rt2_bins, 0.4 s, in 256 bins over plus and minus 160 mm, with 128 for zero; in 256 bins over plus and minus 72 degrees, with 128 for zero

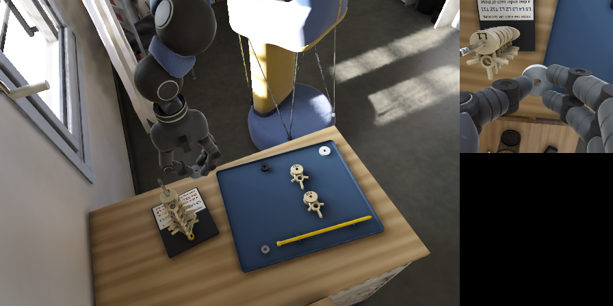R 372 -966 350, 1 0 -100, 44 90 1, 11, tips 0 -16 176, 15 19 179, -15 17 179. Base. Camera 742 -1153 935, -46 37 -81, 74 67 -11

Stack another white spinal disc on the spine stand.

0 98 76 143 128 128 128 255 128 128 128 128 128 128 128 128 128 128 128 128
